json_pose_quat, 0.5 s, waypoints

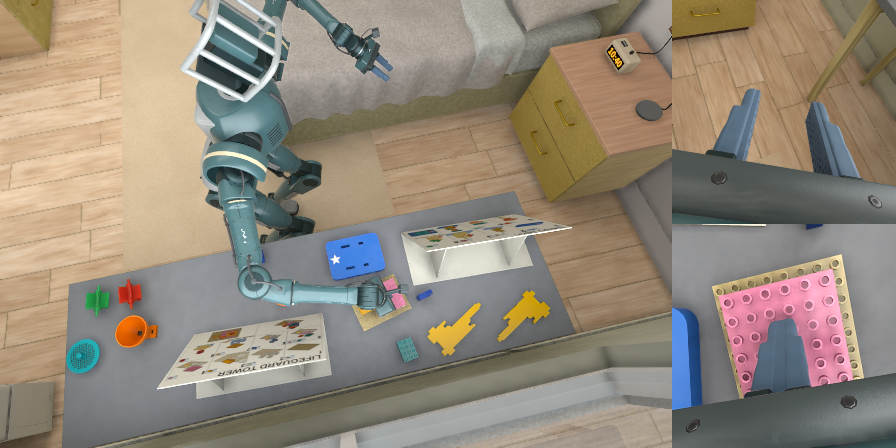R 524 -469 52, 36 21 -91, 51 -86 1, 0. L 461 320 178, 80 -17 -57, -20 -98 1, 39. Base. Camera 403 -700 1256, -6 36 -93, 99 11 -2
{"right": {"position": [0.524, -0.469, 0.052], "rotation": [0.054, -0.941, -0.261, -0.206], "gripper": 0.000}, "left": {"position": [0.461, 0.320, 0.178], "rotation": [0.052, 0.882, -0.089, 0.460], "gripper": 0.039}, "base": [0.000, 0.000, 0.000]}

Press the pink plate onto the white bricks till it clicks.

{"right": {"position": [0.518, -0.468, 0.015], "rotation": [0.056, -0.946, -0.266, -0.175]}, "left": {"position": [0.462, 0.319, 0.178], "rotation": [0.051, 0.882, -0.089, 0.459]}}
